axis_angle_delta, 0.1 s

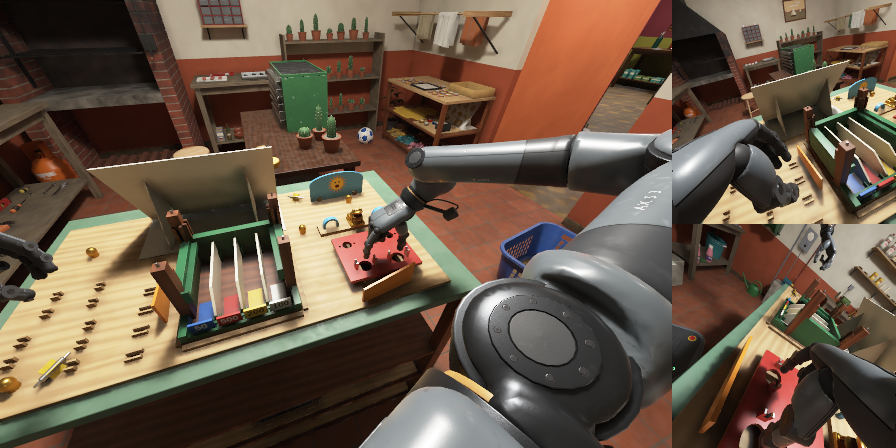R 401 -446 84, 1 2 -100, 47 88 2, 54, tips 17 -1 124, 28 94 125, 6 44 75, -13 41 66. L 590 145 247, -16 -39 -91, -93 37 0, 30, tips 16 -24 124, 26 -70 125, 6 -70 125, -13 -40 66. Base. Head -39 40. Camera 116 -54 554, 60 -49 -64, -64 -77 0

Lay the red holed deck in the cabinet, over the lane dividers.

right position: 0.0 0.0 -0.2; rotation: 0.68 -0.71 0.21 0.1; gripper: 4.8; thumb: 0.0 0.4 0.0; index: -0.1 -0.4 0.0; middle: 0.0 0.0 0.0; ring: 0.0 0.0 0.0
left gripper: 3.0; thumb: 0.0 0.0 0.0; index: 0.0 0.1 0.0; middle: 0.0 0.0 0.0; ring: 0.0 0.0 0.0
base: 0.0 0.0 0.0
